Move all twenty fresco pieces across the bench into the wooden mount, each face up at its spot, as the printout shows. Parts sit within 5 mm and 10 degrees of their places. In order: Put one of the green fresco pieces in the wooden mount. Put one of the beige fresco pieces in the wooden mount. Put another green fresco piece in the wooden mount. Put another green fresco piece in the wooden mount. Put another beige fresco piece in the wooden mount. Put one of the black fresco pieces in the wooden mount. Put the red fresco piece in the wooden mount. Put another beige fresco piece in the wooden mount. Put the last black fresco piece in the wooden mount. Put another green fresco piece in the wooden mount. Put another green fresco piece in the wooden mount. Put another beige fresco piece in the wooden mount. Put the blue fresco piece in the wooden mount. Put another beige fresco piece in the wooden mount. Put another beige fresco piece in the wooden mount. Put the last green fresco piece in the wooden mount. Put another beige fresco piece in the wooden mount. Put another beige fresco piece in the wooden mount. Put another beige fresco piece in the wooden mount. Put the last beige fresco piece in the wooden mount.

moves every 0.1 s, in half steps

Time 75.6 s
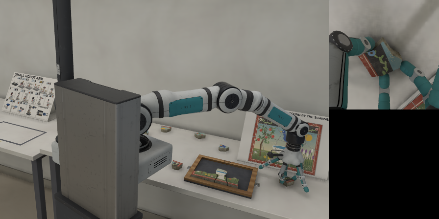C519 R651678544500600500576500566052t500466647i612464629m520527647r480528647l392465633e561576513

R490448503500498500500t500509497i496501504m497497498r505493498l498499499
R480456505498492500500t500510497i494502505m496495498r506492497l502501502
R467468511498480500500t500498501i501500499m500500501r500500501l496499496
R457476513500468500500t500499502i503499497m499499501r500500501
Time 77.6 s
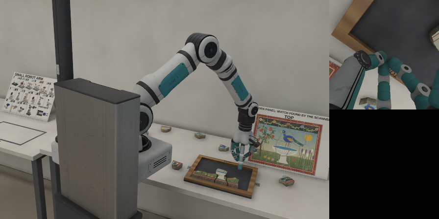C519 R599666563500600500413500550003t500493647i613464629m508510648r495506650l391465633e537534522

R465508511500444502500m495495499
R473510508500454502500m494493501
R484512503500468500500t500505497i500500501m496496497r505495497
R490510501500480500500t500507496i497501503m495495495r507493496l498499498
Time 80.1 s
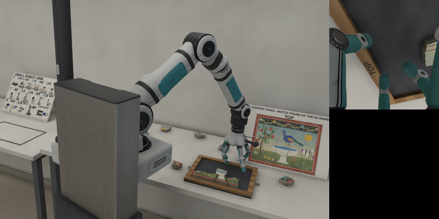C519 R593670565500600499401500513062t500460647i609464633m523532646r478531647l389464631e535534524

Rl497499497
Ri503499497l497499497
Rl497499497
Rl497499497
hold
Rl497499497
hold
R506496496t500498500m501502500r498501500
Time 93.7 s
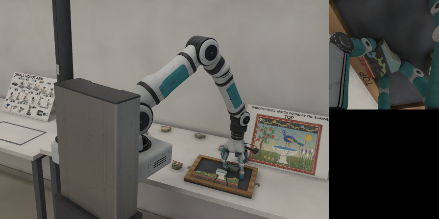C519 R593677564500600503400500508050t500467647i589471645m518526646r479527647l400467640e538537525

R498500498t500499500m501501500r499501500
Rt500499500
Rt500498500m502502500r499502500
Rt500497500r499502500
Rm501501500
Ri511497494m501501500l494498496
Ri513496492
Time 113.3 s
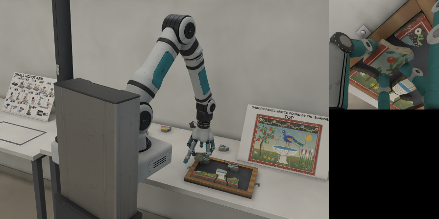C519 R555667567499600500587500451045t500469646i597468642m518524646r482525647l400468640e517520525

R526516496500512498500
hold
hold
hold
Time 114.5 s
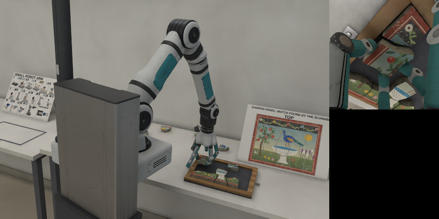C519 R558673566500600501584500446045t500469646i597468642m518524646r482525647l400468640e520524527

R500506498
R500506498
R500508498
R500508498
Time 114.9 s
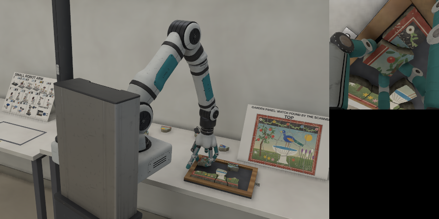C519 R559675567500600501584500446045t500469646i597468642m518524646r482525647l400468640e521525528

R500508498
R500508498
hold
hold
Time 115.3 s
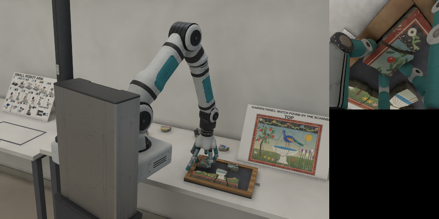C519 R558677567500600501584500446045t500469646i597468642m518524646r482525647l400468640e522526529

hold
hold
hold
R500498496
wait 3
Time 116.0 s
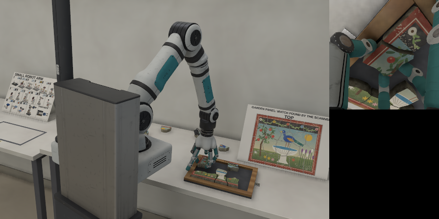C519 R558676566500600501584500446045t500469646i597468642m518524646r482525647l400468640e522526528

R500498498500500502500t500505499i501500499m498497499r502496499
Rt500501500i501500500m500499500r500499500
Rt500499500m500501500r500501500
Rm501501500r500501500
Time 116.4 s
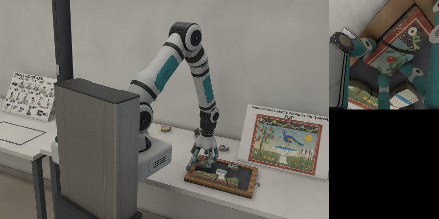C519 R558676566500600501584501447048t500468647i597468642m518525647r481526647l400468640e522526528

Rt500499499
Ri499500501m501501500r499501500
Rt500497500i500500501m502502500r498503500l499500499
Rt500498500i501500500
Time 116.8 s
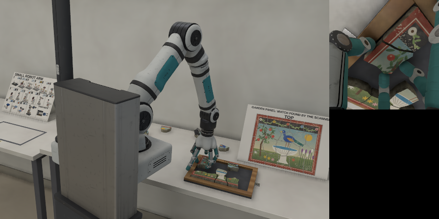C519 R558676566500600501584501446051t500466646i598468642m520527647r480527647l401468641e522526528

Ri507498495l494498496
Rt500499500i506498496m501501500l491497493
Ri510497492l492497494
Ri508497493l490496492
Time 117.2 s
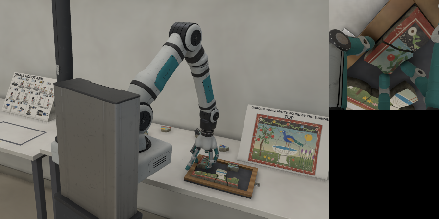C519 R558676566500600501584501447054t500465646i604466637m521528647r479529647l396466637e522526528

Rm500501500
Ri507498494l493498494
Ri507498494l496499496
R498488498t500498500i507498494m501501500r499501500l496499496
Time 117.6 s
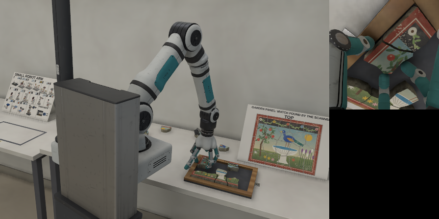C519 R558676566499600501584501446055t500464646i611464631m521529647r479529647l389464631e522526528

R498468500i503499497m501501500l498499498
R489452511500498500500
R470450532500496500500i501500499
R452460556500492500500i503499497
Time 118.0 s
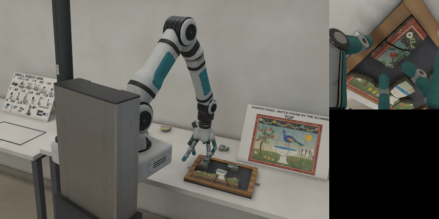C519 R554667571500600501586501448058t500463646i611464631m521530647r478530647l387463629e517521526

R439474573500486500500i503499497
R432486579500482500500
R428494582500480500500
R428498582500478500500
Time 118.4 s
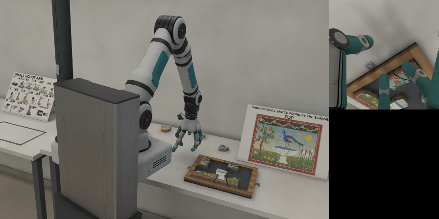C519 R539664589500600501592500461058t500463646i611464631m521530647r478530647l387463629e508521533

R430500582500476500500
R430500582502476500500
R430502582502476502500
R430502582502476502500
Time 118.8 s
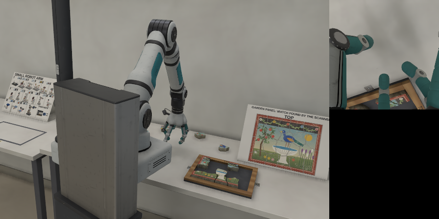C519 R523665607500600500598500478058t500463646i611464631m521530647r478530647l387463629e501526542

R430502582500478500500
R430502580500478500500
R430502582502476502500
R430502582502476502500
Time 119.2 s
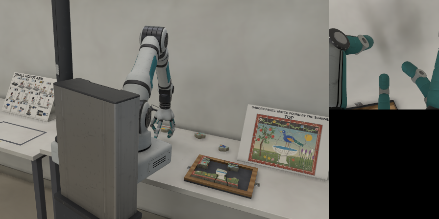C519 R508666626500600500600500496058t500463646i611464631m522530647r478530647l387463629e493533551

R430500582500476500500
R430500582500478500500
R430502582502478500500
R432502577502478500500
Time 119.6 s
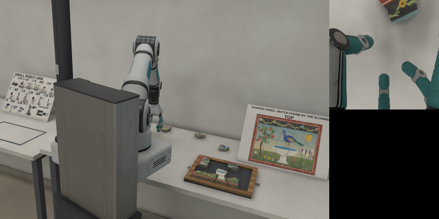C519 R492667644501600500599499513058t500463646i611464631m522530647r478530647l387463629e486543560

R437500571502480502500
R448500560502484502500
R463500543502490500500
R478498524500494500500
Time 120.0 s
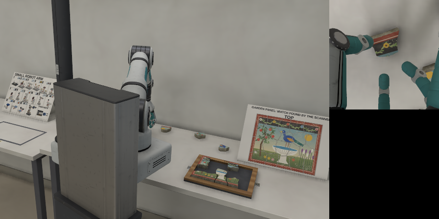C519 R482667656501600500597499523058t500463646i611464631m522530647r478530647l387463629e480554566

R491498509
R498498500
hold
hold
R504512496502496500500
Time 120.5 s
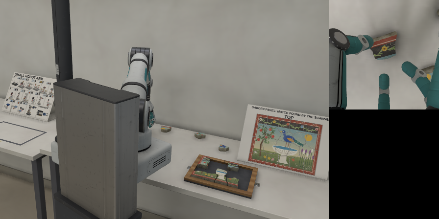C519 R481667657500600500597500524058t500463646i611464631m522530647r478530647l387463629e480556567

R506526496502494500500
R506540496500494500500
R504544498
R502538498
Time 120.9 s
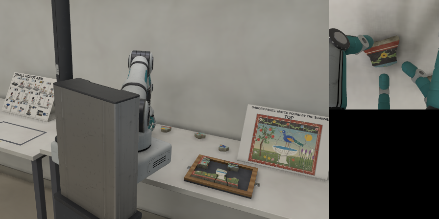C519 R482676656500600500596500528058t500463646i611464631m522530647r478530647l387463629e480561568

R500526496
R500510496
hold
hold
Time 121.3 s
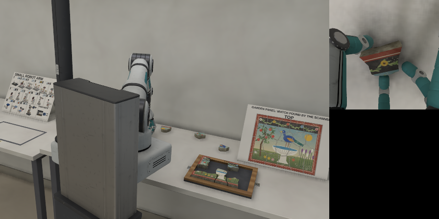C519 R482679656500600500596500527058t500463646i611464631m522530647r478530647l387463629e480563569

hold
Rt500501500i501499498m499498500r502498500
Rt500504500m497496500r504495500
Rm497496500
Rt500504501m497496500r504495500
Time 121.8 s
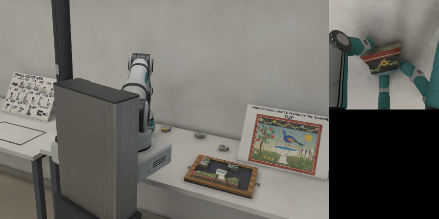C519 R482679656500600500596500527049t500466646i609464633m519526647r481526647l387463629e480563569

Rt500504500m497496500r504495499
Rt500505500i504499496m497496500r504495499
Rt500506500m498498500r501499500
Rt500503499m498498499r502497499
Rt500506497i502500499m496495497r504494497l503501502
Rt500509496i498501502m495493496r506492496l506502506
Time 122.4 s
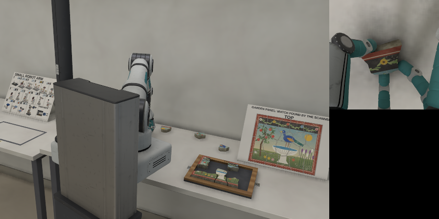C519 R482679656500600500596500527043t500469647i609464633m517524647r483523647l389464631e480563569

R502494498t500509496i495502504l506502505
R502476498i493502505l506502505
R502454496i494502505m495495497l506502505
R513444485i494502504l506502505
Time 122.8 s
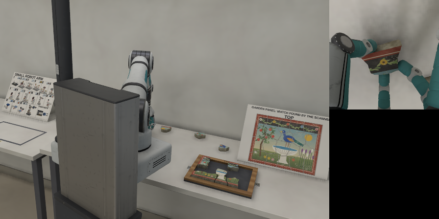C519 R482673656500600500596499527042t500470647i602467638m517523646r483523647l396466637e480560568

R530448470500506500500i494502504l506502504
R554460450500516500500
R571472434500526500500i496501503l503501502
R579482428500536502500i496501502l505502503
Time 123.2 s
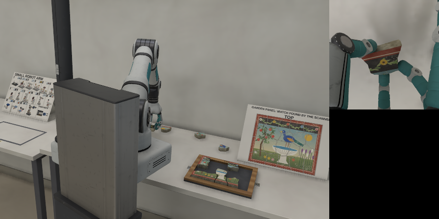C519 R495666645500600501599500513042t500470646i597468642m517523646r483523647l401468640e485546562

R579490426498546500500i498501501l505502503
R581494426498550500500i501500499l503501502
R581496426500552500500i499501500l503501501
R581496426500552500500
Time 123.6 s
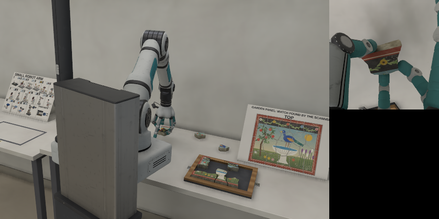C519 R513665629500600501597500475042t500470646i594470643m517523646r483523647l407470643e494537554

R581498426498552500500i497501502r506493496
R581498426498552498500i496501502l503501501
R581498426500552498500
R578496424500552500500i498500500l503501501
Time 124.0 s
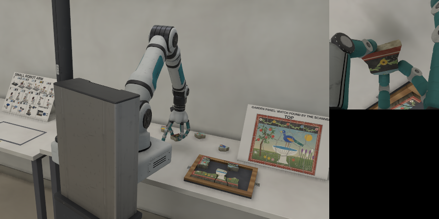C519 R530665614500600500580500439042t500470646i590471645m517523646r483523647l410471644e502531547

R581496426500552500500i499500500
R581498426498550500500
R581498426498550498500
R581498426500552498500
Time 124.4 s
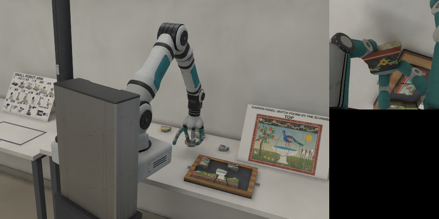C519 R548665598500600500550500414042t500470646i590471645m517523646r483523647l411471645e511528540

R581498426500552500500
R581500426500552500500
R579502428498550498500
R573506432498544498500
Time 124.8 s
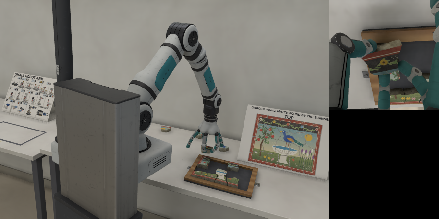C519 R566666583500600499514500401042t500470646i590471645m517523646r483523647l411471645e520527532

R564510441500538500500i499500500m494496498
R543514459500528500500
R524518476500516498500
R509512489500506498500
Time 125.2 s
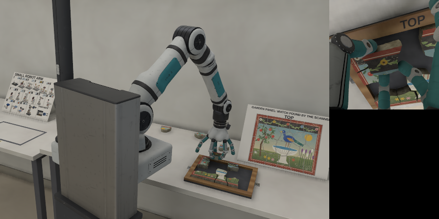C519 R574670575500600500496500400042t500470646i589471645m517524647r483523647l411471645e526529529

hold
R500496498
hold
R500498498
R500504496
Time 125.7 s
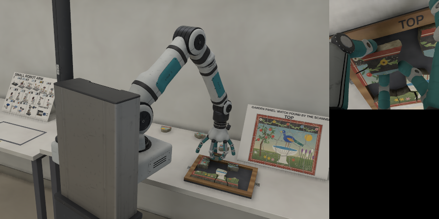C519 R574670575500600500496500400042t500470646i589471645m517524647r483523647l411471645e526529529

R500508494498498498500
R500508496
R500506498
R500508498
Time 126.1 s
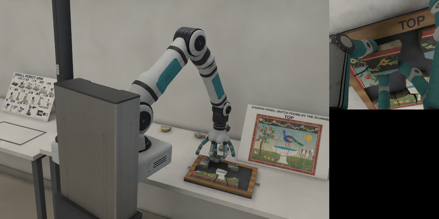C519 R574672574501600499497499400042t500470646i589471645m517524647r483523647l411471645e527531530

R500508498
R498508498
R498506498
R500508498
